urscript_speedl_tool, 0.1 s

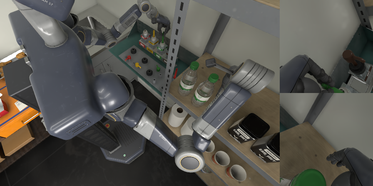R 314 514 309, 0 100 0, 58 0 81, 96, tips 15 -12 123, 21 106 124, 4 106 125, -13 107 122, -28 104 102. L 114 628 794, 3 100 0, -98 3 -21, 1, tips 14 -37 124, 24 -51 126, 6 -56 125, -10 -42 56, -22 -42 51. Base. Camera 1744, -6 87 49, 100 7 0

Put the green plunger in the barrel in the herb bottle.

speedl(in_tool([0.000, 0.000, 0.000, 0.00, 0.00, 0.00]), a=5) # right
rq_move(0) # right
set_thumb([0.000, 0.000, 0.000]) # right
set_index([0.000, 0.000, 0.000]) # right
set_middle([0.000, 0.000, 0.000]) # right
set_ring([0.000, 0.000, 0.000]) # right
set_little([0.000, 0.000, 0.000]) # right
speedl(in_tool([0.009, 0.001, 0.023, 0.00, 0.00, 0.00]), a=5) # left
rq_move(255) # left
set_thumb([0.000, 0.000, 0.000]) # left
set_index([0.000, 0.000, 0.000]) # left
set_middle([0.000, 0.000, 0.000]) # left
set_ring([0.000, 0.000, 0.000]) # left
set_little([0.000, 0.000, 0.000]) # left
set_base([0.000, 0.000, 0.00])
